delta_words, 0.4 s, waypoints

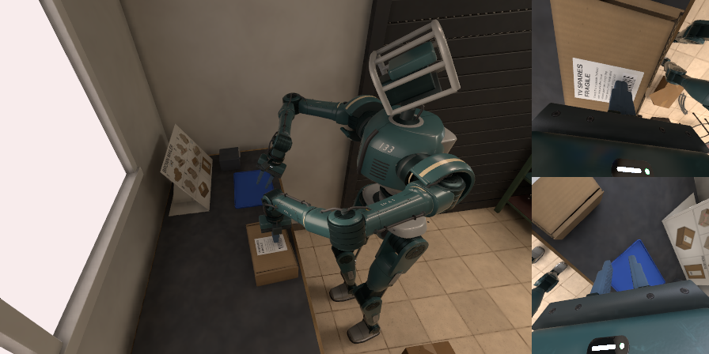R -61 750 868, -42 91 -5, -88 -39 28, 30. L -17 846 651, -1 100 -1, 98 1 18, 0. Base. Camera 944, -4 64 77, 100 6 0

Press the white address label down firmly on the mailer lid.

R left 1 open 1 L left 2 down 12 away 7 B500500500
